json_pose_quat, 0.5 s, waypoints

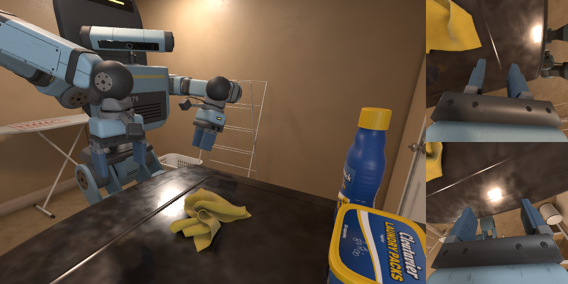R 548 -463 1175, 0 0 -100, -18 -98 0, 77. L 591 -211 1159, -10 -36 -93, -88 47 -9, 39. Camera 956 -762 1369, -49 82 -29, 86 52 2
{"right": {"position": [0.548, -0.463, 1.175], "rotation": [0.002, -0.996, 0.091, 0.002], "gripper": 0.077}, "left": {"position": [0.591, -0.211, 1.159], "rotation": [0.137, 0.496, -0.847, 0.132], "gripper": 0.039}}

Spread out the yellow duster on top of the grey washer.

{"right": {"position": [0.649, -0.451, 1.119], "rotation": [0.001, -0.991, 0.131, -0.005], "gripper": 0.072}, "left": {"position": [0.632, -0.270, 1.118], "rotation": [0.182, 0.678, -0.689, 0.180], "gripper": 0.026}}
